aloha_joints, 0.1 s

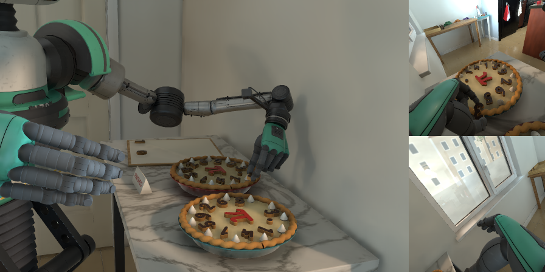R joints -10 43 42 134 -96 61 -124, 420 -284 327, 35 85 -39, 93 -35 7, 96, tips 15 -12 123, 21 106 124, 4 106 125, -13 107 122, -28 104 102. L joints 44 46 -20 68 93 -102 -49, 472 330 103, -37 -18 -91, -44 90 0, 18, tips 15 -24 124, 15 -70 125, 6 -44 64, -10 -42 57, -22 -41 52. Torso joints 307. Base. Camera 704 -654 473, -34 90 -27, 93 36 3
[0.776, 0.809, -0.346, 1.190, 1.621, -1.783, -0.858, 0.19, 0.015, -0.024, 0.124, 0.015, -0.070, 0.125, 0.006, -0.044, 0.064, -0.010, -0.042, 0.057, -0.022, -0.041, 0.052, -0.173, 0.746, 0.725, 2.338, -1.669, 1.070, -2.158, 1.00, 0.015, -0.012, 0.123, 0.021, 0.106, 0.124, 0.004, 0.106, 0.125, -0.013, 0.107, 0.122, -0.028, 0.104, 0.102, 0.307, 0.000, 0.000, 0.000]

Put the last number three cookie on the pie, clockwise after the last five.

[0.929, 0.656, -0.479, 1.045, 1.538, -1.861, -1.075, 0.03, 0.015, -0.032, 0.123, 0.016, -0.062, 0.123, 0.006, -0.044, 0.064, -0.010, -0.041, 0.057, -0.021, -0.041, 0.052, -0.173, 0.746, 0.725, 2.338, -1.668, 1.070, -2.158, 1.00, 0.015, -0.012, 0.123, 0.021, 0.106, 0.124, 0.004, 0.106, 0.125, -0.013, 0.107, 0.122, -0.028, 0.104, 0.102, 0.307, 0.000, 0.000, 0.000]
